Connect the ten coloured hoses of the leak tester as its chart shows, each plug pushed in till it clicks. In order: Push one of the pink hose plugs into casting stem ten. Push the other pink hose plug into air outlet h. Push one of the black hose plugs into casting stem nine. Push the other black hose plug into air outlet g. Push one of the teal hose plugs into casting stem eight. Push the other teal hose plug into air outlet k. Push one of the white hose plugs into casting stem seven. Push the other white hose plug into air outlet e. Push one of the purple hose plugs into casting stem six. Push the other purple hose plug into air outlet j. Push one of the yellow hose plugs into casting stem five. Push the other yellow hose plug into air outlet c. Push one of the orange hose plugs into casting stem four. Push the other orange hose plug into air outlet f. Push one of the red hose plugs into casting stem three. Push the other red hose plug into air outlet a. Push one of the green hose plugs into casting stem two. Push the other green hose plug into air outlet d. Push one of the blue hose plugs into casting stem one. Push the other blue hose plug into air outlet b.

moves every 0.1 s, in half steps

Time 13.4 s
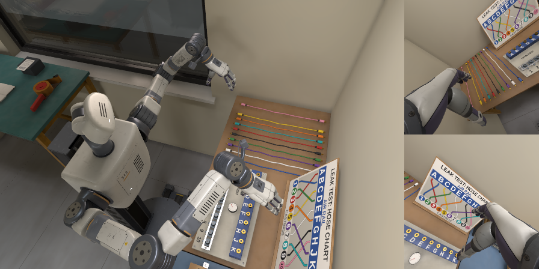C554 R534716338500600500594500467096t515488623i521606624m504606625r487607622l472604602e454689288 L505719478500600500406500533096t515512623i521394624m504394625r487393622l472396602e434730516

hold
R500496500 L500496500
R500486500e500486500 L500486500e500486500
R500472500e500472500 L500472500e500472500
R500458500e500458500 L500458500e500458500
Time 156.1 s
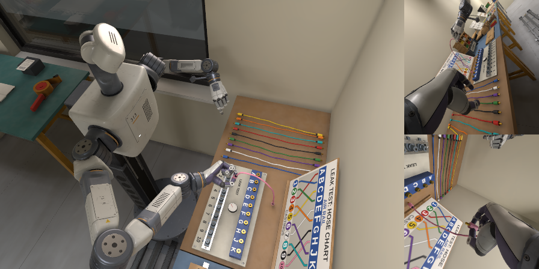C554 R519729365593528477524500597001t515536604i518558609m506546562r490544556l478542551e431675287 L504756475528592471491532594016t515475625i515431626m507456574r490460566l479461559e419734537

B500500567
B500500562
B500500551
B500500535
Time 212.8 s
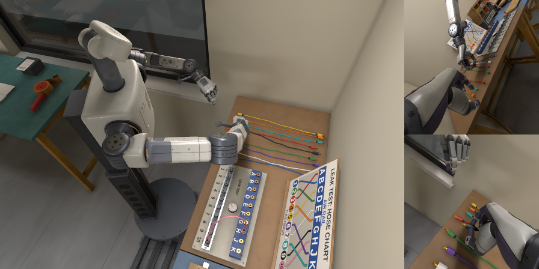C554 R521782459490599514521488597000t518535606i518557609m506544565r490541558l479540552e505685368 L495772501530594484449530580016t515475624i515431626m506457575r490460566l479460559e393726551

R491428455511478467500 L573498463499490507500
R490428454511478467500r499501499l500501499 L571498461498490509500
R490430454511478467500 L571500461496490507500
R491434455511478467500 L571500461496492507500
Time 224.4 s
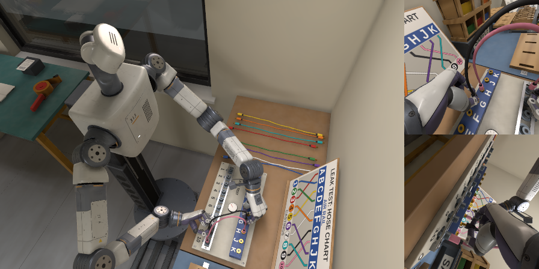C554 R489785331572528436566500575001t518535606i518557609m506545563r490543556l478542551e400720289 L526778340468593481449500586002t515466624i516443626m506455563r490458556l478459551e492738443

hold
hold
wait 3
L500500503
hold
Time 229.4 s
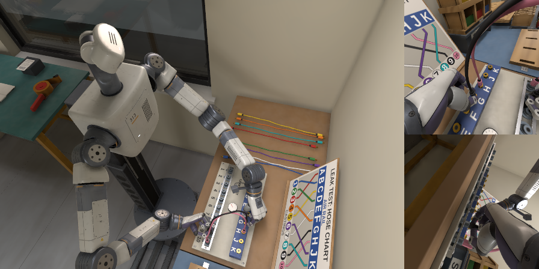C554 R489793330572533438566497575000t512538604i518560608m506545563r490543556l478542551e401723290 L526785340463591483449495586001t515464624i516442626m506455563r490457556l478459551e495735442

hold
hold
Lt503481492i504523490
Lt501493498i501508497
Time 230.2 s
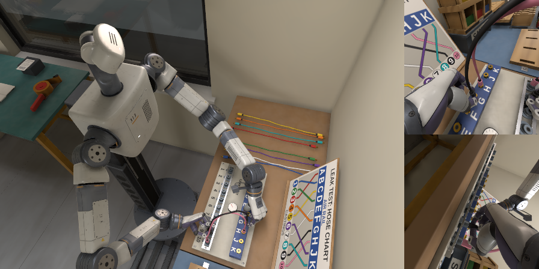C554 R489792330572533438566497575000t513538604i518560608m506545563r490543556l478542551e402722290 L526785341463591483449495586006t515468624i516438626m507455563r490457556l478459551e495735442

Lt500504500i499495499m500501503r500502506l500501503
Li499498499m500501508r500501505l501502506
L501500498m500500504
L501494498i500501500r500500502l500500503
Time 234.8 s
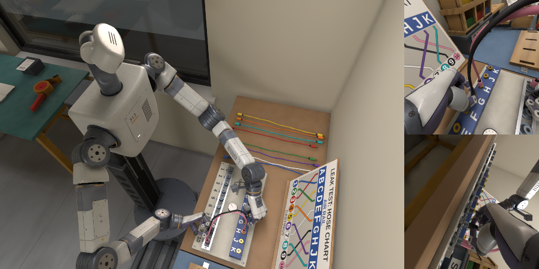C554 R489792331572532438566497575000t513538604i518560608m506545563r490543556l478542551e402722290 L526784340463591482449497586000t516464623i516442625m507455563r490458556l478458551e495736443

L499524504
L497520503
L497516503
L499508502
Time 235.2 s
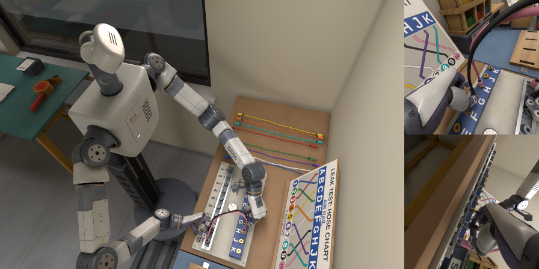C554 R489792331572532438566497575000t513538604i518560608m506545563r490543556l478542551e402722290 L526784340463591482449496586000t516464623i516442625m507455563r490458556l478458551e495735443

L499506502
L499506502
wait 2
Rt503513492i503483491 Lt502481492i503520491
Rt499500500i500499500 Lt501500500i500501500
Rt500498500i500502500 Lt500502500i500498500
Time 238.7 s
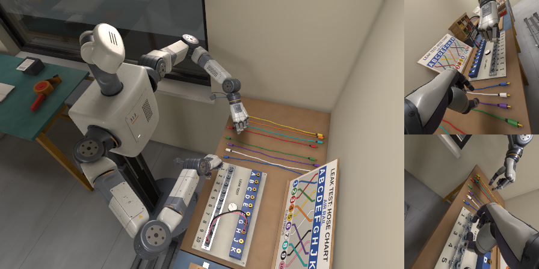C554 R492774395516598490540503592014t517527606i517567608m506543574r490540566l478539560e448706302 L524770450508597477479524595010t515471624i515435625m506456574r490460566l479461559e467711543

R505498515506498511500 L470506535498504490500
R505498515505498510500 L471504533498504490500
R504498517505498510500 L470504535497504492500
R504498517503498508500 L471504536497504492500
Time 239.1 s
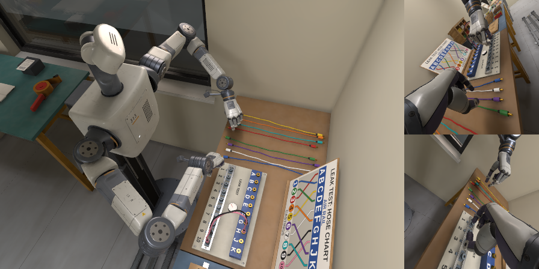C554 R493774398509599493538503592014t517527606i517567608m506543574r490540566l478539560e451704305 L518771457513596475483527595010t515471624i515435625m506456574r490460566l479461559e463699549

R504498517505498507500 L474504530498504490500e477466514
R505496515505498507500 L475504526498504490500e457502513
R505498512505498507500 L476504527498504493500e437528514
R504498514505498507500 L475502529498504493500e427540510
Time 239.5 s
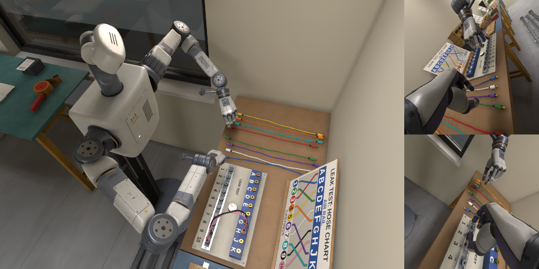C554 R494774401505600496537502593014t517527606i517567608m506543574r490540566l478539560e454703307 L514772462518595473488529595010t515471624i515435625m506456574r490460566l479461559e456697551

R502498515505498507500 L476502530499504492500e427538507
R505496518505498507500 L472502532498504490500e416546501
R507496522506496511500 L466504542498504487500e392560493
R507494522506496511500 L466504539498504487500e390560486
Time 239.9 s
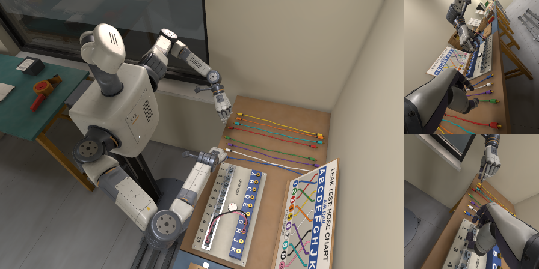C554 R494773405500600499535501594014t517527606i517567608m506543574r490540566l478539560e456703309 L509772468524593472492531595010t515471624i515435625m506456574r490460566l479461559e439706552

R504496514 L478504526e434538487
R502498504
hold
hold
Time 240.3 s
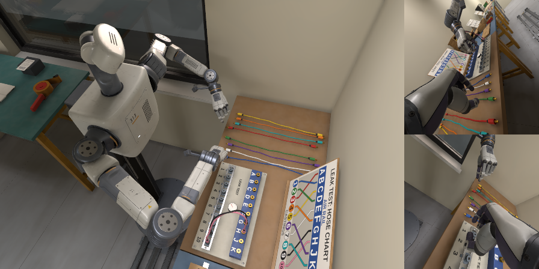C554 R495772406497600501534500594014t517527606i517567608m506543574r490540566l478539560e457703311 L506772471527592471494532595010t515471624i515435625m506456574r490460566l479461559e430711550

L500500500 B500500501
B500500506
B500500517
B500500531
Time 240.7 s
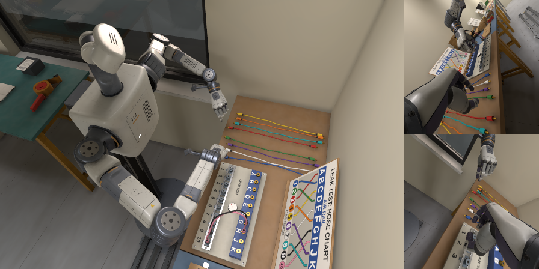C554 R495772409497600501531500595014t517527606i517567608m506543574r490540566l478539560e460703312 L505772474527592472491531595010t515471624i515435625m506456574r490460566l479461559e427711551

B500500544
B500500555
B500500565
R499500502 B500500573
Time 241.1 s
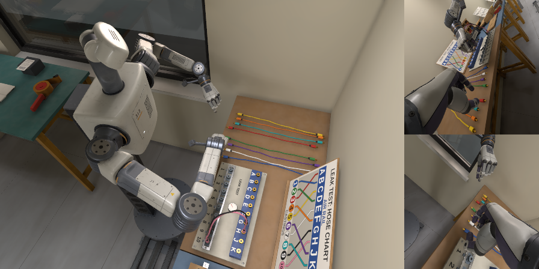C554 R496773425497600500515500599014t517527606i517567608m506543574r490540566l478539560e476703322 L495772491532592477475532592010t515471624i515435625m506456574r490460566l479461559e408711554

B500500578
B500500579
B500500578
B500500576
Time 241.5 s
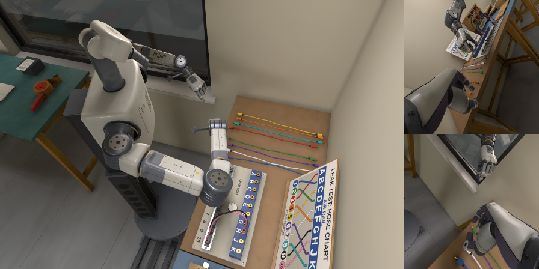C554 R493773448497600499493500600014t517527606i517567608m506543574r490540566l478539560e497703342 L477772511536592484455532584010t515471624i515435625m506456574r490460566l479461559e379711553

B500500570
B500500562
B500500552
B500500540
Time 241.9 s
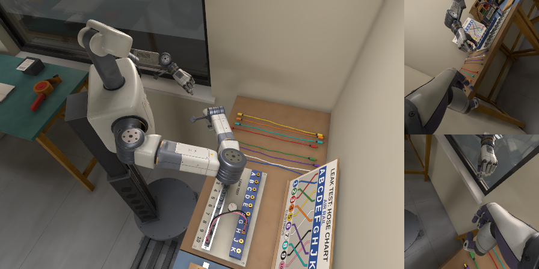C554 R488773464497600499476500597014t517527606i517567608m506543574r490540566l478539560e510703361 L461772523538592491442532575010t515471624i515435625m506456574r490460566l479461559e355711547

B500500528
B500500514
hold
hold
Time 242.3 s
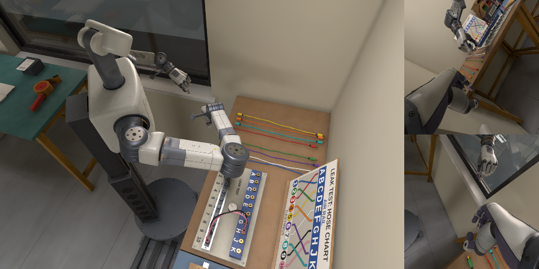C554 R486773467497600499472500596014t517527606i517567608m506543574r490540566l478539560e513703367 L457772525539592492439532573010t515471624i515435625m506456574r490460566l479461559e349711544

hold
hold
hold
R529508510500510506500
R561518516501520508500
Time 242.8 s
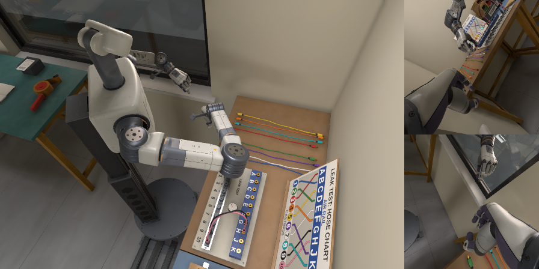C554 R488773467496600499474500597014t517527606i517567608m506543574r490540566l478539560e513703367 L458772525538592492439532573010t515471624i515435625m506456574r490460566l479461559e349711544

R594528524501532514500
R607532530501536517500
R618536532501540520500e493528526
R618534532500540518500
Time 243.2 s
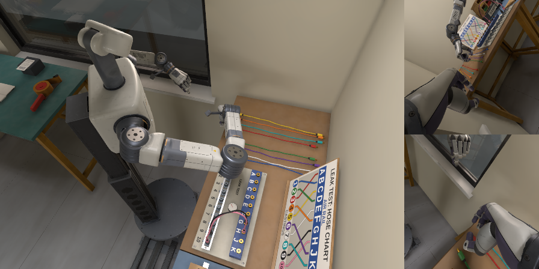C554 R507779473485599501497498600014t517526606i517567608m506543574r490540566l478539560e512708370 L458772525538592492439531573010t515471624i515435625m506456574r490460566l479461559e349711544

R611532531501538517500
R599530526501536514500
R586528523501530511500
R573522519502526510500
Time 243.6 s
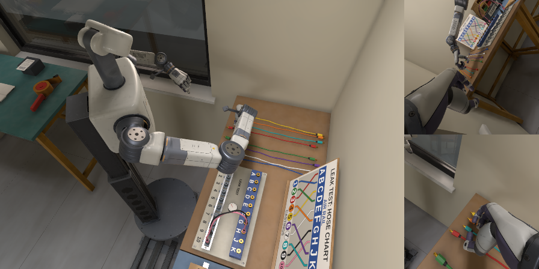C554 R527785478475597506521499598014t517526606i517567608m506543574r490540566l478539560e509714378 L458772525538592492439531573010t515471624i515435625m506456574r490460566l479461559e349711544

R559518518501522508500
R548514513499518507500
R530508508500510503500
hold
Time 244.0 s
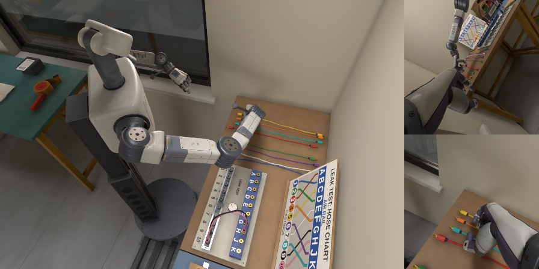C554 R537788481470595510533500595014t517526606i517567608m506543574r490540566l478539560e507717385 L458772525538592492439531573010t515471624i515435625m506456574r490460566l479461559e349711544

hold
hold
R496524502t500501500e496506507
R490546505500502500500
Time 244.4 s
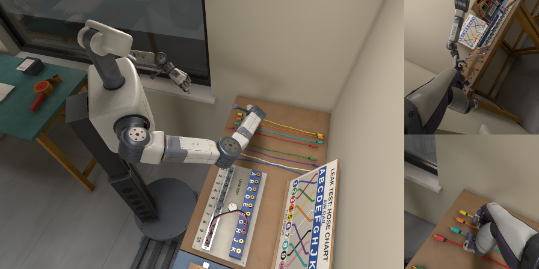C554 R537789481471595510533500594014t517527606i517567608m506543574r490540566l478539560e507718385 L458772525538592492439531573010t515471624i515435625m506456574r490460566l479461559e349711544

R488560505
R492554503
R494546500
R497538500
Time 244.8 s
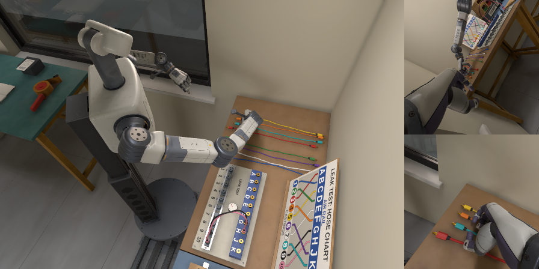C554 R535800482471595510533500594013t517527606i517567608m506543574r490540566l478539560e504724389 L458772525538592492439531573010t515471624i515435625m506456574r490460566l479461559e349711544

R500530500
R497522503
R489512504
R476504509i500499500
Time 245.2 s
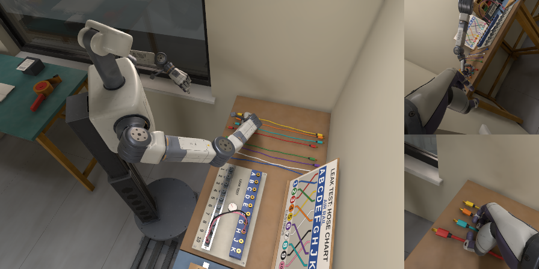C554 R534804482471595510534500594013t517527606i517567608m506543574r490540566l478539560e502726391 L458772525538592492439531573010t515471624i515435625m506456574r490460566l479461559e349711544

R469502510
R469502510
R481504507
R490508502
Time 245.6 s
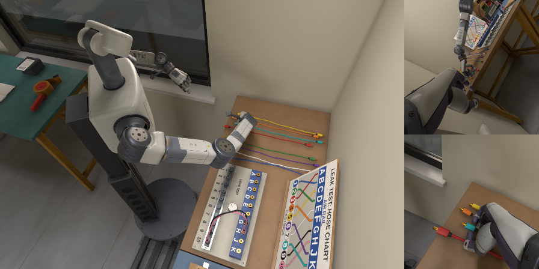C554 R529804484471595510534500594012t517528606i517566608m506543574r490540566l478539560e502726389 L458772525538592492439531573010t515471624i515435625m506456574r490460566l479461559e349711544

hold
hold
hold
hold
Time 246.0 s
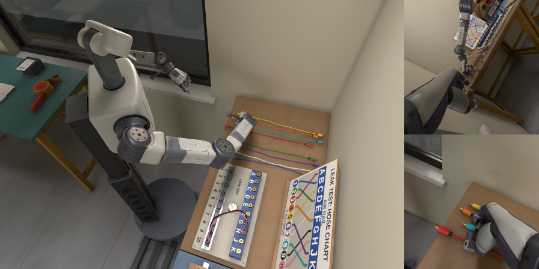C554 R529805484471595511534500594012t517528606i517566608m506543574r490540566l478539560e502727389 L458772525538592492439531573010t515471624i515435625m506456574r490460566l479461559e349711544

Rt501503500i501496500
Rt501504500i501495500
Rt500504500
Rt500504500i500495500
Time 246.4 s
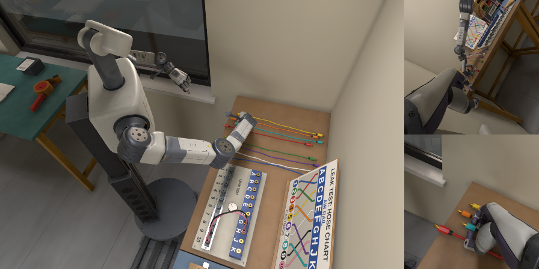C554 R529804484471595511534500594008t518530606i518563608m506543574r490540566l478539560e502727389 L458772525538592492439531573010t515471624i515435625m506456574r490460566l479461559e349711544

Ri500495500
Ri500495500
Rt500498500i501495500
Rt500497500i501495500
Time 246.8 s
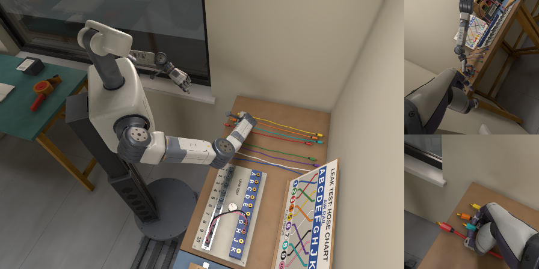C554 R529804484471595511534500594005t518532607i518559608m506543574r490540566l478539560e502727389 L458772525538592492439532573010t515471624i515435625m506456574r490460566l479461559e349711544

Rt501508497i502492496m500500499r500500499l501500499
R498506499t502520490i503484488m500500497r500500497l501500497
R498504499t503529482i505477481
R498484499t504528482m500500497r500500497e512482492
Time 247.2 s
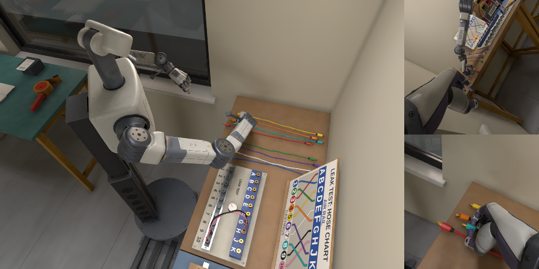C554 R529805484471595511534500594002t518533606i519557607m506543572r490540564l479539558e502727389 L458772525538592492439531573010t515471624i515435625m506456574r490460566l479461559e349711544

R496458499i505476481m500500497r500500497l500500498
R483436493m500500497l500500498
R462428483t504526481i506475480m500500497r500500497l501501498
R450438475m500500497r500500497l501501498
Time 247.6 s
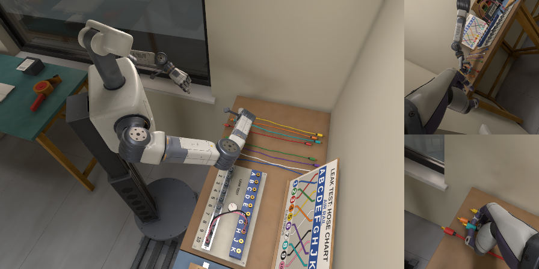C554 R526796483471595510534500594000t518535606i519557608m506543569r490540561l479539555e507719382 L458772526538592492439532573010t515471624i515435625m506456574r490460566l479461559e349711544

R452452476
R466472484m500500497r500501498l500500498
R486488495
hold
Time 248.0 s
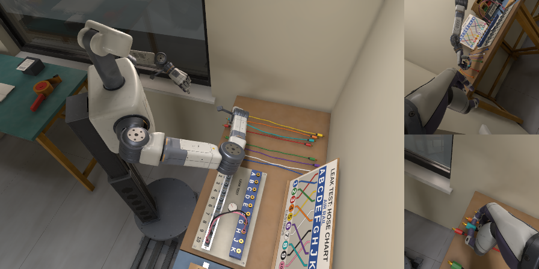C554 R518788479471595511534500594000t518535606i518557608m506543565r491541558l479540553e510713376 L458772525538592492439532573010t515471624i515435625m506456574r490460566l479461559e349711544

Rm500501498r499501499l500501499
hold
hold
Rm500501500r500501499l500501499 B500500495
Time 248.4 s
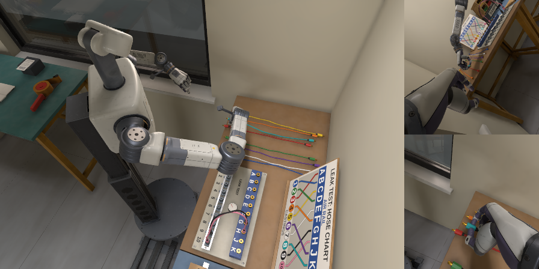C554 R518788479471595510534500594000t518535606i518557608m506544563r490542557l479541552e510713376 L458772525538592492439531573010t515471624i515435625m506456574r490460566l479461559e349711544

B500500483
B500500465
B500500449
B500500438
